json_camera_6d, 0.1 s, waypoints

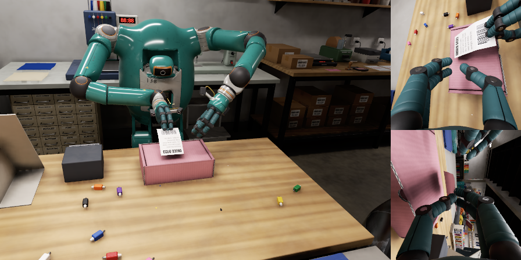R -99 -5 993, 25 54 -80, 9 -84 -54, 0, tips 0 -7 144, 12 5 146, -12 5 146. L 4 4 941, -62 78 -6, -24 -12 96, 14, tips 0 16 145, 12 -15 146, -12 -15 146. Base. Camera 564, 5 -90 -43
{"right": {"position": [-0.099, -0.005, 0.993], "rotation": [0.963, -0.065, 0.262, 0.090, -0.839, -0.537], "gripper": 0.000, "thumb": [0.000, -0.007, 0.144], "index": [0.012, 0.005, 0.146], "middle": [-0.012, 0.005, 0.146]}, "left": {"position": [0.004, 0.004, 0.941], "rotation": [-0.746, -0.613, -0.260, -0.241, -0.115, 0.964], "gripper": 0.014, "thumb": [0.000, 0.016, 0.145], "index": [0.012, -0.015, 0.146], "middle": [-0.012, -0.015, 0.146]}, "base": [0.000, 0.000, 0.000]}

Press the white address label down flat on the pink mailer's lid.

{"right": {"position": [-0.099, -0.005, 0.993], "rotation": [0.964, -0.066, 0.259, 0.087, -0.837, -0.540], "gripper": 0.000, "thumb": [0.000, 0.012, 0.133], "index": [0.012, -0.015, 0.135], "middle": [-0.012, -0.013, 0.137]}, "left": {"position": [0.004, 0.004, 0.942], "rotation": [-0.748, -0.614, -0.254, -0.236, -0.112, 0.965], "gripper": 0.014, "thumb": [0.000, 0.016, 0.145], "index": [0.012, -0.015, 0.146], "middle": [-0.012, -0.015, 0.146]}, "base": [0.000, 0.000, 0.000]}
